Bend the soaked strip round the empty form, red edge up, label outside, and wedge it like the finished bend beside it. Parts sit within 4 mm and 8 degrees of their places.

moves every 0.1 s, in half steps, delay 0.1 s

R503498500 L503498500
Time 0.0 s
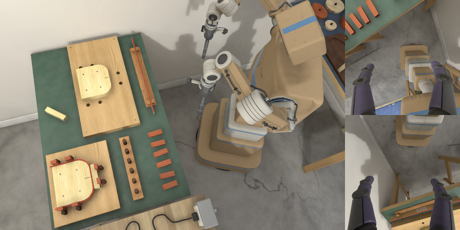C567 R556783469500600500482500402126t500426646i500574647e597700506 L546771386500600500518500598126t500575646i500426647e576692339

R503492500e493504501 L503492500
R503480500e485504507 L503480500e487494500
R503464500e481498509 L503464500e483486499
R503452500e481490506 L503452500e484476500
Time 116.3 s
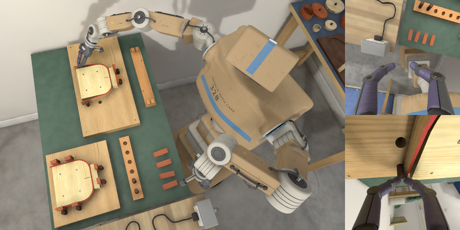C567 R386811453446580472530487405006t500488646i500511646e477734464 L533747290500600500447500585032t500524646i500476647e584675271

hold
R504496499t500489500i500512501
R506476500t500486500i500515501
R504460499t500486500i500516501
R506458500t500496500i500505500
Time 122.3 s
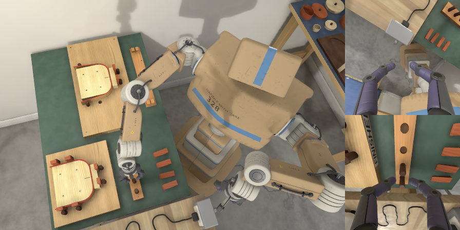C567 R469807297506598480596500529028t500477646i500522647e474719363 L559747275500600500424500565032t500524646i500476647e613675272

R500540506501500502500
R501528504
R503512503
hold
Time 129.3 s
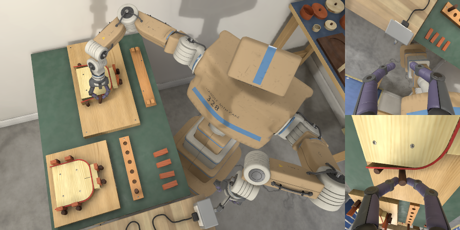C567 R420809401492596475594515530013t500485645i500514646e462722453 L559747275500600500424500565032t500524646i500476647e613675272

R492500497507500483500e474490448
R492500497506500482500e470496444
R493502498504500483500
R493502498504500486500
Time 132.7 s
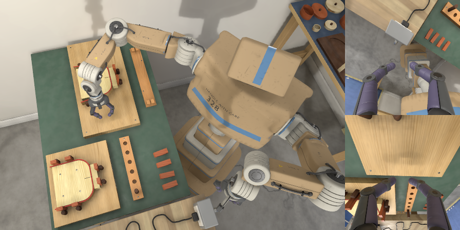C567 R433801367509597477596498529027t500478646i500522646e453717428 L559747275500600500424500565032t500524646i500476647e613675272

R563488377494500500500
R561492378
R560492382494500500500
R561494378
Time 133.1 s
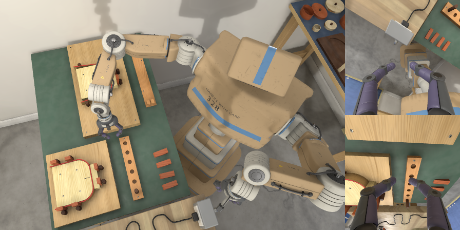C567 R446800340510596474596498530027t500478646i500522646e452716409 L559747275500600500424500565032t500524646i500476647e613675272

R561494378496502501500
R560496380496502501500e528500391
R561498378494500500500
R561502381494500500500
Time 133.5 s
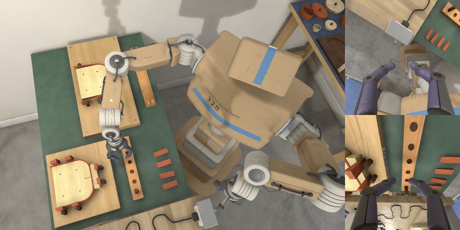C567 R457800316510596472596499529027t500478646i500522646e456717391 L559747275500600499424500565032t500524646i500476647e613675272

R557506388494502502500
R552508397494500502500
R543514415496500501500
R530518440496500501500
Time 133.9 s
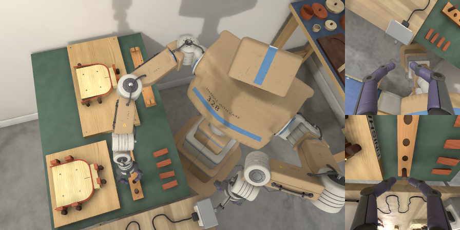C567 R470803290510595469596499529027t500478646i500522646e472721364 L559747275500600500424500565032t500524646i500476647e613675272

R517518467
R508518488496502501500
R503510497
hold
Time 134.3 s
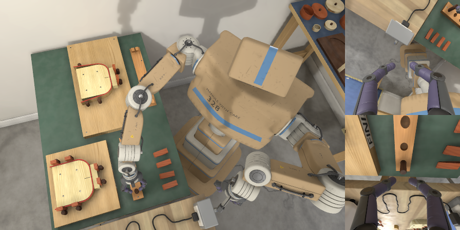C567 R472807285509594467596500528027t500478646i500522646e477724360 L559747275500600500424500565032t500524646i500476647e613675272

hold
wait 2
R501498507
R501498510
hold
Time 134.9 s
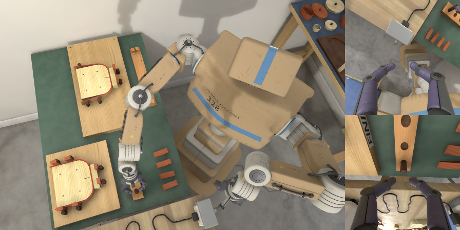C567 R472807285509594467596500528027t500478646i500522646e477724360 L559747275500600500424500565032t500524646i500476647e613675272

hold
R501498504
hold
hold
R504514505500498500500
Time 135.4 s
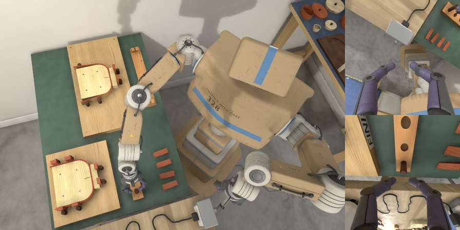C567 R472807285509594467596500528027t500478646i500522646e476724361 L559747275500600500424500565032t500524646i500476647e613675272

R505534506
R504538505
R503528503
R501516504
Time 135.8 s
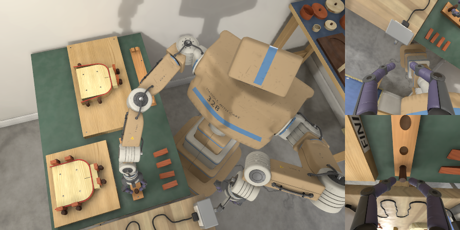C567 R472814285510594467596500529027t500478646i500522646e478729360 L559747275500600500424500565032t500524646i500476647e613675272

R502504506500500500500
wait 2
Rt500501500i500498500
Rt500504500i500495500
hold
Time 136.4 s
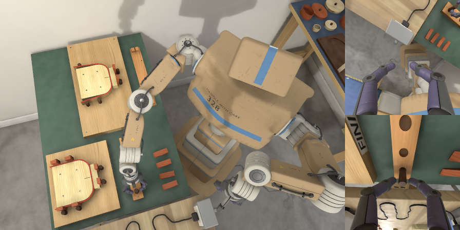C567 R472815286510594467596500529027t500478646i500521646e478730359 L559747275500600500424500565032t500524646i500476647e613675272

Rt500504500i500495500
Rt500504500i500495500
Rt500504500i500495500
Rt500501500i500497499
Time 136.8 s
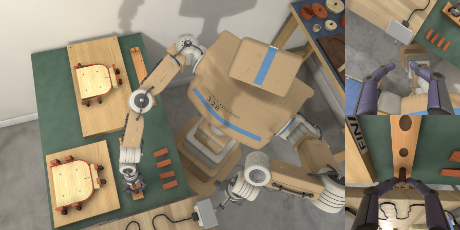C567 R472815286510594467596500529017t500483646i500516647e478730359 L559747275500600500424500565032t500524646i500476647e613675272

Rt500508497i500486494
Rt500515493i500477488
Rt500519491i500473486
Ri500475487
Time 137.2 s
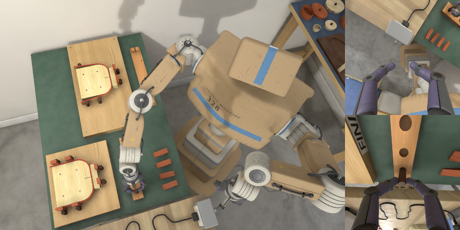C567 R472815286510594467596500529013t500484645i500514646e478730359 L559747275500600500424500565032t500524646i500476647e613675272

R503482503i500474487
R503460503
R501450504
R502452506
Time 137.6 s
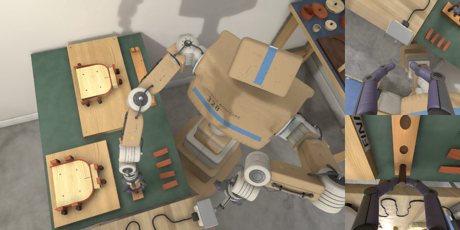C567 R472810285510594467596500529013t500484645i500514646e478727360 L559747275500600500424500565032t500524646i500476647e613675272

R502464506
R501472504
R503484503
hold
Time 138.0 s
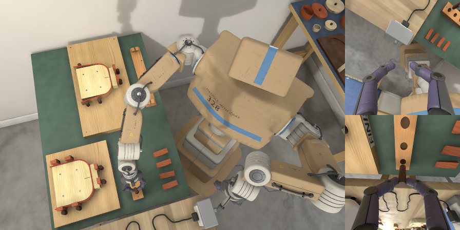C567 R472804285510594467596500529013t500484645i500514646e476723361 L559747275500600500424500565032t500524646i500476647e613675272

hold
hold
B500495493
B499482478
B498468461
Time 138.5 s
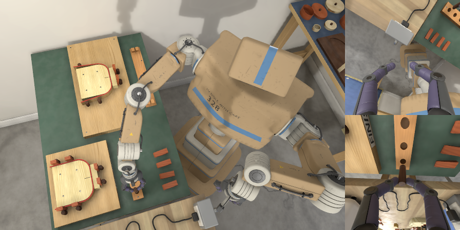C567 R472803286509594467596500528013t500484645i500514646e476722362 L558747275500600500424500566032t500524646i500476647e612675272

B498459448
R495498512 B498456443
B497459448
B498468459
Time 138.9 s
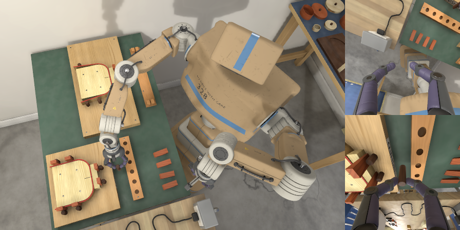C567 R447804316505594466599500514013t500484645i500514646e463722389 L532747292500600499435501576032t500524646i500476647e585674281

B499482477
hold
hold
hold
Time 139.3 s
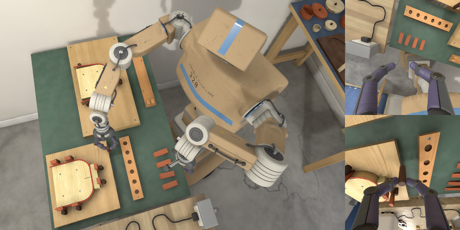C567 R438803332502594466600500507013t500484645i500514646e459722404 L520747302500600499441501581032t500524646i500476647e573675286

hold
hold
hold
hold
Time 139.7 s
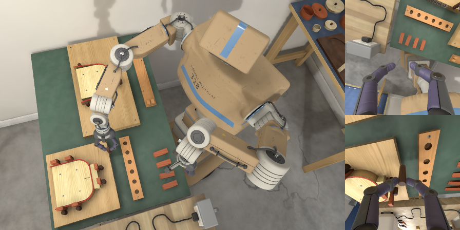C567 R438803332502594466600500507013t500484645i500514646e459722404 L520747302500600500441500580032t500524646i500476647e572675287

hold
R495488534500500503500
R485480568
R477476599500500503500
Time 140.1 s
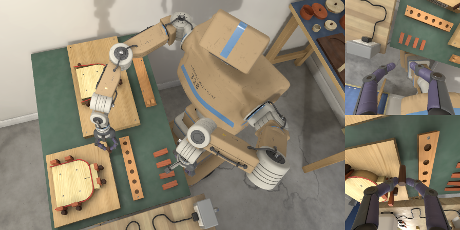C567 R437802336501594466600501507013t500484645i500514646e453721412 L520747301500600500441500580032t500524646i500476647e572675287

R470474618500500506500
R468474628500500506500
R469476627500500506500
R468478628501502504500
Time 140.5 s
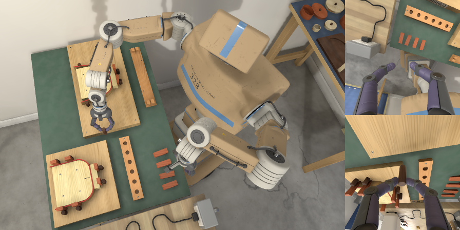C567 R431798357497594465600505506013t500484645i500514646e446718433 L520747302500600500441500580032t500524646i500476647e572675287

R468480628501500504500e502486609
R468482628501500504500
R469486627501500504500
R469486630501500504500
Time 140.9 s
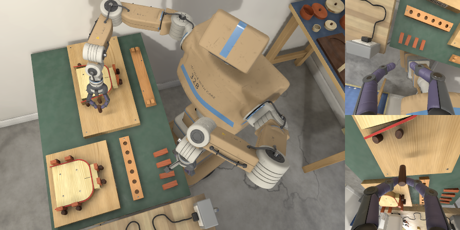C567 R423794385493593465599509506013t500484645i500514646e446716459 L520747302500600500441500580032t500524646i500476647e572675287

R469488627500502506500
R468490628500502506500
R470490624502500506500
R468492628502500506500
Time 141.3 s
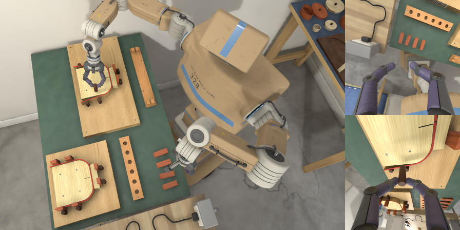C567 R415792413489593464599513505013t500484645i500514646e454717482 L520747302500600500441500580032t500524646i500476647e572675287

R468494625501502507500
R467498621501502507500
R472504614501500507500
R477510596
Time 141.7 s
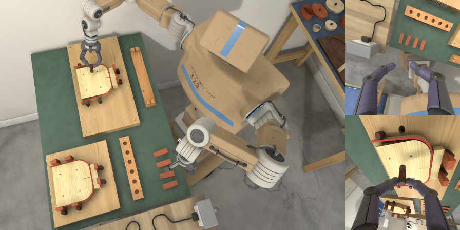C567 R408791441485592465598518504013t500484645i500514646e463720495 L520747302500600500441500580032t500524646i500476647e572675287

R483516575501502504500
R490526543501502504500
R496534522501500504500
R501538507
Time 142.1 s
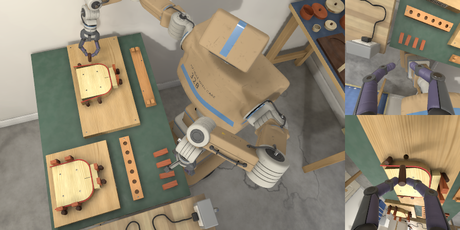C567 R403796458482592464598521504013t500484645i500514646e467722499 L520747302500600500441500580032t500524646i500476647e572675287

R503542503
R503536500
R504526499
R504510499
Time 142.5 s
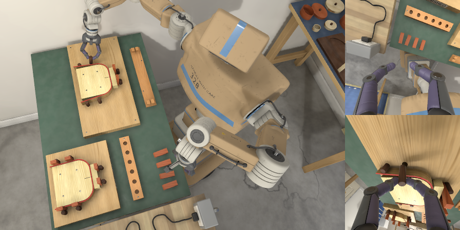C567 R403805459481592465598522504013t500484645i500514646e467723498 L520747302500600500441500580032t500524646i500476647e572675287

hold
hold
hold
hold
R502496496
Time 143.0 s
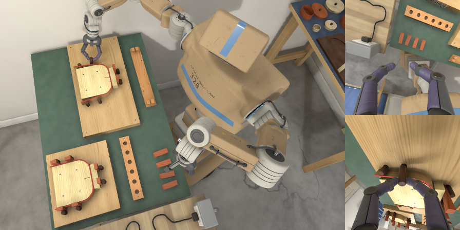C567 R403807459481592465597522504013t500484645i500514646e467724498 L520747302500600500441500580032t500524646i500476647e572675287

hold
hold
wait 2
R503500500
R504502499
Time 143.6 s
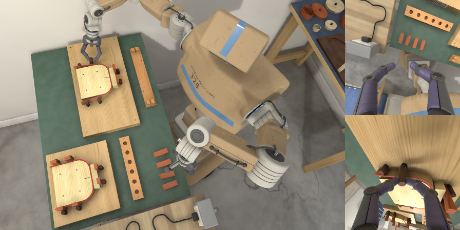C567 R403807458481592465597522504013t500484645i500514646e466724498 L520747302500600500441500580032t500524646i500476647e572675287

R504500499
R507500499
R508500501
R508500501t500519491i500475488
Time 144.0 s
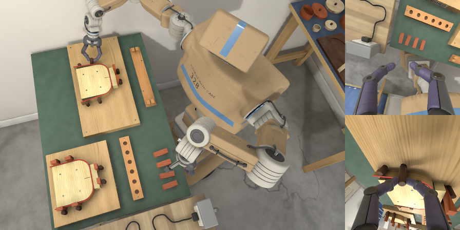C567 R403808458481592465597522504013t500484645i500514646e467724499 L520747302500600500441500580032t500524646i500476647e572675287

R506500500
R500502500500500497500
R494502500501500489500
R493500498501500483500e461490455
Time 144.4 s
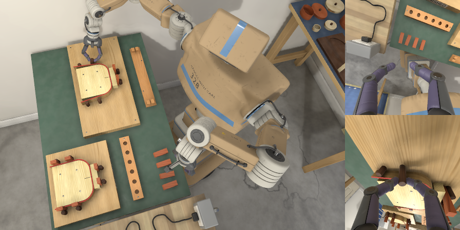C567 R403809459483592465598520504013t500485645i500514646e466724498 L520747302500600500441500580032t500524646i500476647e572675287

R490498498500500482500
R490498501501500483500
R494502500503500482500
R495500497501500486500
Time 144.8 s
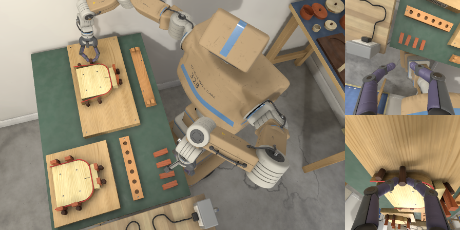C567 R401810458497594465600504504013t500485645i500514646e455723484 L520747302500600500441500580032t500524646i500476647e572675286

R499504498
R503506500
R506508500
R504508499
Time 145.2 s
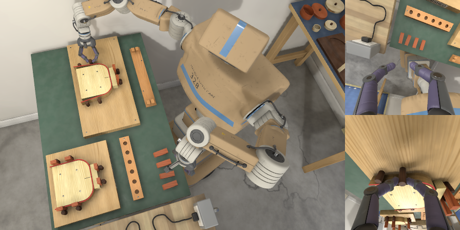C567 R400812458500594465600501504013t500485645i500514646e453724480 L520747302500600500441500580032t500524646i500476647e572675286

R502508499
R502508499
R504506499
R504506499
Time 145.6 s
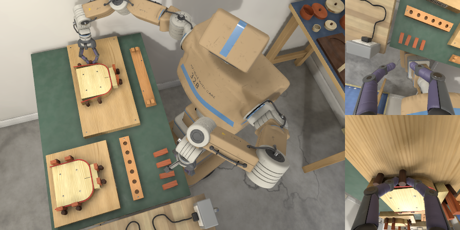C567 R400814458500594465600501504013t500485645i500514646e453725479 L520747302500600500441500580032t500524646i500476647e572675286

hold
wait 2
R504496499t500515494i500479491
Rt500506498i500491497
Rt500499500i500501500
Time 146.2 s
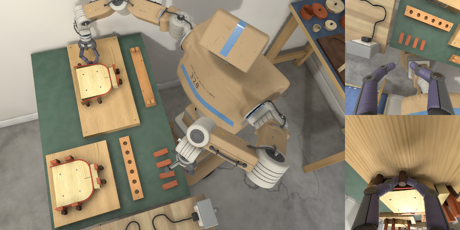C567 R400815458500594465600501504013t500485645i500514646e453726479 L520747302500600500441500580032t500524646i500476647e572675286

Rt500497500i500503500
Rt500495500i500504500
Rt500492500i500508500
Rt500495500
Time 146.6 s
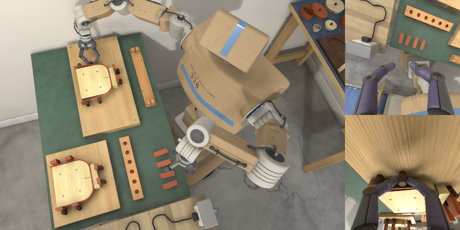C567 R400815458500594465600501504022t500480645i500518646e453726480 L520747302500600500441500580032t500524646i500476647e572675286

hold
R503494500i500502500
R503476500
R504454499t500499501
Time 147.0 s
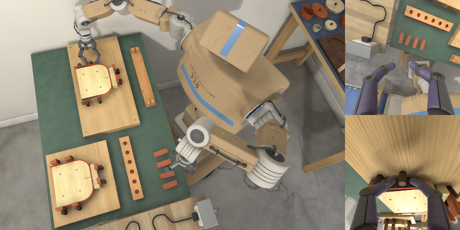C567 R400815458500594465600501504031t500476645i500524646e453726479 L520747302500600500441500580032t500524646i500476647e572675286

R507446499
R507450499
R504462499
R504472499
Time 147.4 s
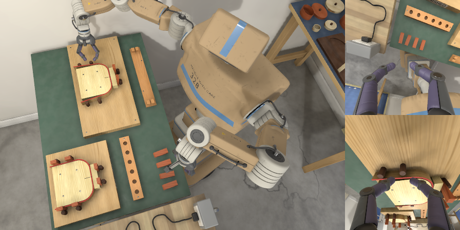C567 R400806458500594465600502504033t500475646i500524646e454721482 L520747302500600500441500580032t500524646i500476647e572675286

R504484499
R504492499
hold
hold
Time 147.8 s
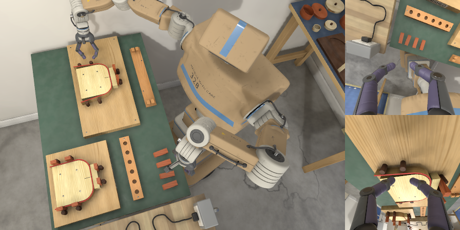C567 R400802458500594465600501504033t500475646i500524646e454719482 L520747302500600500441500580032t500524646i500476647e572675286

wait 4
B498501503
B492503512
R507496499 B483507526
B474511540
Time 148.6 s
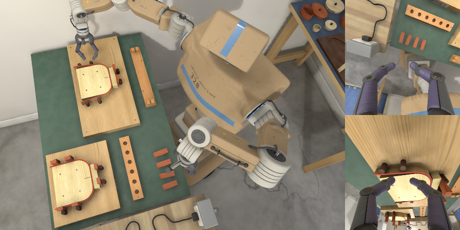C567 R400803455501594466600501507033t500475646i500524646e455719479 L524747301500600500439501579032t500524646i500476647e580675288

B466514552
B460516561
B455518569
B453518572
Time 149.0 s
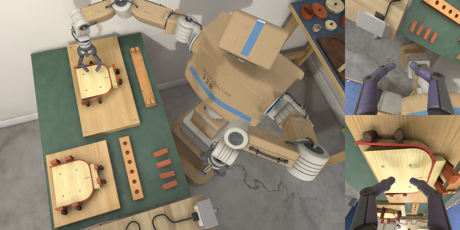C567 R410802432507594466597501523033t500475646i500524646e458719463 L557747301500600500426500568032t500524646i500476647e616675297

B452519574
B454518571
B458517564
B465514553
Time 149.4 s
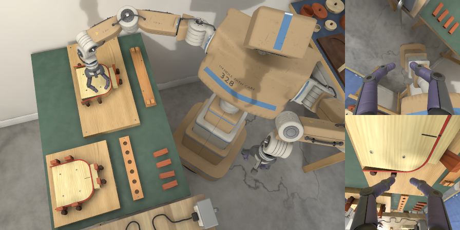C567 R424802407513594468591501541033t500475646i500524646e464720449 L593747307500600500415500552032t500524646i500476647e647675312

B472511543
B482508529
B491504514
hold
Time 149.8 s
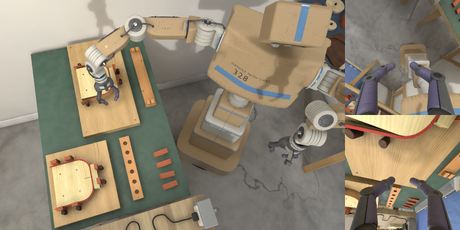C567 R436802392517594470585501553033t500475646i500524646e471720438 L617747315500600500409500541032t500524646i500476647e669675327

hold
hold
hold
hold
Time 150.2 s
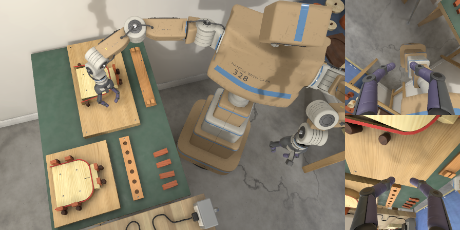C567 R436803391517594470585501553033t500475646i500524646e471720438 L617747315500600500408500540032t500524646i500476647e671675328

hold
hold
hold
hold
